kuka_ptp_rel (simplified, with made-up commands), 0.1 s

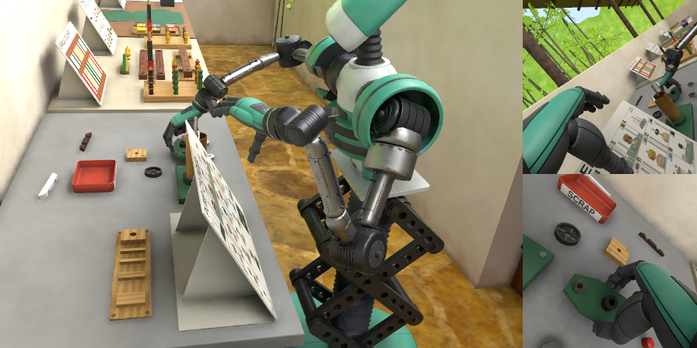R joints 74 80 -81 116 52 -50 49, 500 -318 851, 0 1 -100, 100 1 0, 52, tips 15 12 125, 24 79 126, 6 79 126, -10 42 56, -22 42 51. L joints 29 27 25 129 92 -94 -20, 411 206 1118, 31 -52 -80, -41 69 -60, 96, tips 15 12 123, 21 -106 124, 4 -106 125, -13 -107 122, -28 -104 102. Torso joints 231. Base. Camera 578 1174 1536, -20 -86 -46, -98 19 7

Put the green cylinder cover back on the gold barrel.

R: PTP_REL {A1 0.57, A2 0.32, A3 0.57, A4 0.47, A5 0.98, A6 -0.86, A7 -0.55}
R: GRIP(37.1)
